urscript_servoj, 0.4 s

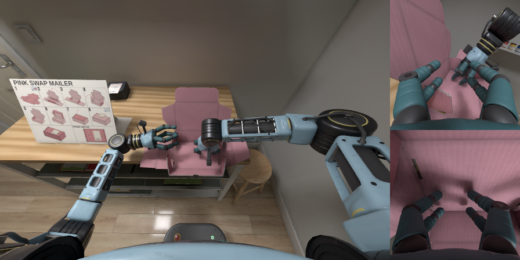R joints 83 28 -103 109 61 -76 -2, 453 -54 24, 31 -1 -95, 1 100 0, 44, tips 19 -30 131, 19 30 131, -19 30 131, -19 -30 131. L joints 5 23 -7 96 111 -69 25, 469 87 108, 21 -98 0, -94 -20 29, 52, tips 19 34 131, 19 -34 131, -19 -33 131, -19 34 131. Torso joints 713. Base. Head 0 50. Camera 126 0 549, 64 0 -76, 0 -100 0
servoj([1.4551, 0.4964, -1.7909, 1.9111, 1.0578, -1.3260, -0.0371]) # right
rq_move(155) # right
set_thumb([0.019, -0.030, 0.131]) # right
set_index([0.019, 0.030, 0.131]) # right
set_middle([-0.019, 0.030, 0.131]) # right
set_ring([-0.019, -0.030, 0.131]) # right
servoj([0.0941, 0.4014, -0.1289, 1.6722, 1.9331, -1.2059, 0.4382]) # left
rq_move(137) # left
set_thumb([0.019, 0.034, 0.131]) # left
set_index([0.019, -0.034, 0.131]) # left
set_middle([-0.019, -0.033, 0.131]) # left
set_ring([-0.019, 0.034, 0.131]) # left
set_torso([0.713])
set_base([0.000, 0.000, 0.0000])
set_head([-0.0012, 0.8712])

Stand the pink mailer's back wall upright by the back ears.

servoj([1.4408, 0.4940, -1.8034, 1.9020, 1.0370, -1.3101, -0.0271]) # right
rq_move(153) # right
set_thumb([0.020, -0.029, 0.131]) # right
set_index([0.019, 0.033, 0.132]) # right
servoj([0.0587, 0.4250, -0.1415, 1.6728, 1.9654, -1.2415, 0.4149]) # left
rq_move(136) # left
set_middle([-0.019, -0.036, 0.132]) # left
set_torso([0.711])
set_base([0.000, 0.000, -0.0001])
